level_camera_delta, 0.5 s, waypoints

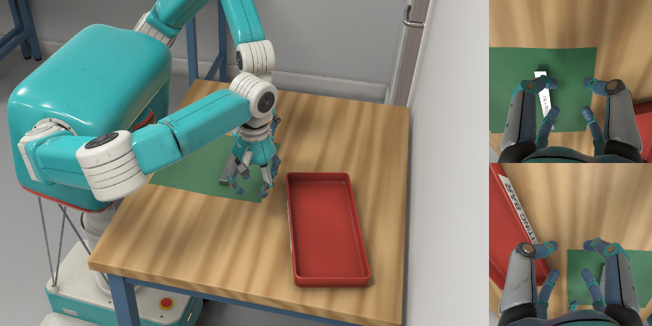R 26 786 889, 3 100 -1, -51 3 86, 54, tips 0 -34 123, 34 0 123, 0 34 123, -34 0 123. L 33 805 1062, 3 100 -1, 86 -2 52, 55, tips 0 34 123, 34 0 123, 0 -34 123, -35 0 123. Camera 856, 0 64 77, 100 -1 0

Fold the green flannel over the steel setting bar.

R526523552500500497501t500500500i500500500m500501500r500500500 L551504525500500497500i501500500m500499500r500500500
